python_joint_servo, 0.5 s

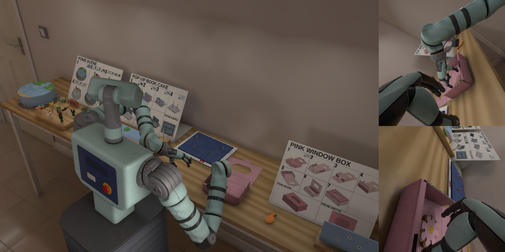R joints 11 28 -5 123 68 -97 -9, 434 -220 893, 29 -18 -94, 52 85 0, 45, tips 13 0 105, 12 78 106, 5 37 62. L joints 91 30 -91 136 49 -91 105, 323 -71 989, 34 -7 -94, -52 82 -24, 49, tips 13 -9 104, 18 -70 105, 4 -70 105. Torso joints 280. Base. Camera -602 -904 2043, 63 54 -56, 64 -76 -1
right.servo_j([0.197, 0.480, -0.096, 2.155, 1.192, -1.697, -0.151])
right.gripper.move(0.045)
right.move_thumb(0.013, 0.000, 0.105)
right.move_index(0.012, 0.078, 0.106)
right.move_middle(0.005, 0.037, 0.062)
left.servo_j([1.592, 0.525, -1.588, 2.368, 0.854, -1.587, 1.839])
left.gripper.move(0.049)
left.move_thumb(0.013, -0.009, 0.104)
left.move_index(0.018, -0.070, 0.105)
left.move_middle(0.004, -0.070, 0.105)
torso.move(0.280)
base.move(0.000, 0.000, 0.000)

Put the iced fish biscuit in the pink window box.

right.servo_j([0.292, 0.565, -0.047, 2.223, 1.395, -1.859, -0.003])
right.gripper.move(0.042)
right.move_thumb(0.013, 0.003, 0.105)
right.move_index(0.013, 0.076, 0.106)
left.servo_j([1.593, 0.524, -1.588, 2.369, 0.855, -1.589, 1.840])
left.move_thumb(0.013, -0.009, 0.105)
left.move_index(0.018, -0.071, 0.105)
left.move_middle(0.004, -0.071, 0.105)
